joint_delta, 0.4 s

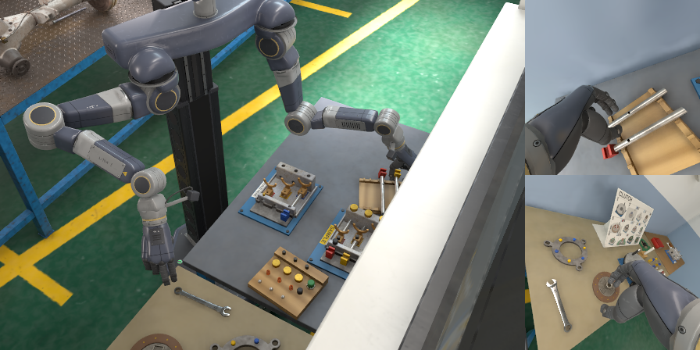R joints 92 92 -105 114 51 -55 66, 422 -420 222, 0 0 -100, 88 -47 0, 44, tips 16 17 124, 24 76 125, 6 76 126, -10 41 66, -21 39 60. L joints 27 22 -3 81 -7 -79 18, 491 408 67, -14 -13 -98, -73 -66 19, 27, tips 15 -26 124, 24 -67 125, 6 -68 126, -10 -40 66, -22 -39 60. Torso joints 619. Base. Camera 1199 -712 1358, -56 43 -71, 62 78 -2

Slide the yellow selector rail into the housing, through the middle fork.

R500500500500500500500501t500500500i500500500m500500500r500500500l500500500 L498499501482492516517499t500501500m500500500r500500500l500500500 B500500500
